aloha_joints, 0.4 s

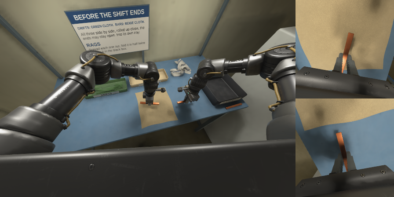R joints 89 39 -120 103 -60 -7 51, 483 -306 50, 0 0 -100, 98 18 0, 13. L joints 82 -8 -109 75 -71 -3 77, 481 -35 47, 0 0 -100, -99 12 0, 13. Torso joints 838. Base. Head -3 57. Camera 120 -4 670, 54 -3 -84, -5 -100 0
[1.431, -0.137, -1.903, 1.313, -1.237, -0.053, 1.349, 0.12, 1.559, 0.689, -2.094, 1.790, -1.050, -0.119, 0.889, 0.12, 0.838, 0.000, 0.000, 0.000, -0.051, 1.001]

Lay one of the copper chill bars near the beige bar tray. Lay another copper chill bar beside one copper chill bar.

[1.403, -0.229, -1.899, 1.104, -1.243, -0.022, 1.472, 0.06, 1.561, 0.668, -2.090, 1.737, -1.050, -0.090, 0.853, 0.06, 0.838, 0.000, 0.000, 0.000, -0.052, 1.001]
